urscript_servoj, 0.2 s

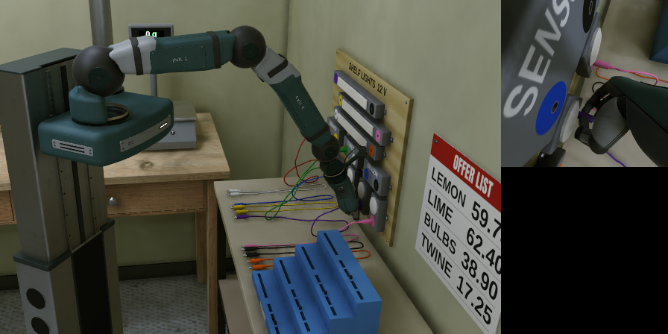R joints -40 77 70 10 118, 570 455 88, 10 78 -62, 38 -61 -70, 0, tips 15 37 106, 18 57 109, 7 45 63. Torso joints 901. Base. Camera 879 -1003 854, -37 84 -41, 91 41 2
servoj([-0.6949, 1.3365, 1.2242, 0.1683, 2.0579])
rq_move(255)
set_thumb([0.015, 0.037, 0.106])
set_index([0.018, 0.057, 0.109])
set_middle([0.007, 0.045, 0.063])
set_torso([0.901])
set_base([0.000, 0.000, 0.0000])

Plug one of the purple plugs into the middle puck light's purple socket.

servoj([-0.6948, 1.3191, 1.2578, 0.1498, 2.0576])
set_thumb([0.016, 0.042, 0.103])
set_index([0.019, 0.051, 0.106])
set_middle([0.007, 0.044, 0.063])
set_base([0.000, 0.000, -0.0003])
